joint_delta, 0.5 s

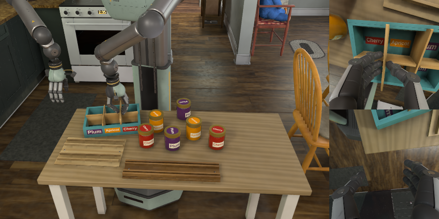R joints 79 54 -113 116 -63 -20 133, 396 -268 937, 1 0 -100, 97 25 1, 91, tips 0 -55 145, 23 54 146, 0 53 147, -23 54 147. L joints 79 5 -123 99 -64 -13 -59, 360 34 887, -5 10 -99, 46 -88 -11, 7, tips 0 13 144, 23 -12 146, 0 -12 146, -23 -12 146. Torso joints 913. Base. Camera 1441 691 1703, -78 -31 -55, -36 93 -2

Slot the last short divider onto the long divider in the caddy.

R500500500501500499501501t500500500i500500500m500500500r500500500 L522525514544500492510503t500503501i500500500m500500500r500501500 B500500500
